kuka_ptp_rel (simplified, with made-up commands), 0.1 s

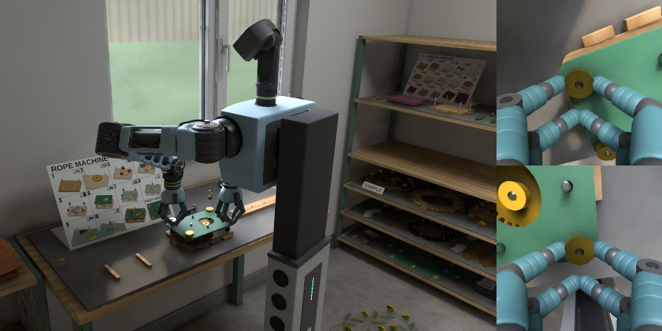R joints 35 33 -85 131 -141 99 21, 222 -57 78, 0 0 -100, -32 -95 0, 22, tips 18 -18 130, 19 20 131, -19 6 126, -19 -5 126. L joints 88 30 -120 112 -105 62 -36, 366 91 79, 0 0 -100, -53 -85 0, 22, tips 19 19 130, 19 -19 131, -19 -5 126, -19 6 126. Torso joints 763. Base. Camera -686 1075 820, 56 -76 -34, -79 -61 4

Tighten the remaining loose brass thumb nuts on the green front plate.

R: PTP_REL {A1 0.33, A2 -0.55, A3 0.33, A4 -0.69, A5 0.57, A6 -0.07, A7 12.59}
R: GRIP(7.1)
L: PTP_REL {A1 0.90, A2 -0.18, A3 -0.84, A4 -0.60, A5 1.06, A6 -0.87, A7 -13.74}
L: GRIP(7.3)
